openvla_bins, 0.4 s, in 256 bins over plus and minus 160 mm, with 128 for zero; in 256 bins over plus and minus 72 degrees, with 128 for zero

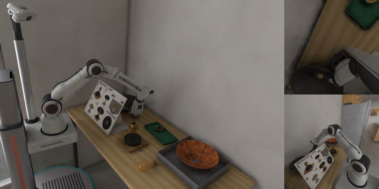R -84 111 1769, -51 1 86, 14 99 7, 26, tips 21 43 177, 34 90 178, 9 90 178, -14 57 94, -31 55 84. Camera 905, 8 -91 -42

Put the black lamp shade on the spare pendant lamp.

128 128 128 128 128 128 28 129 135 128 125 123 128 126 122 129 128 128 128 128 128 128
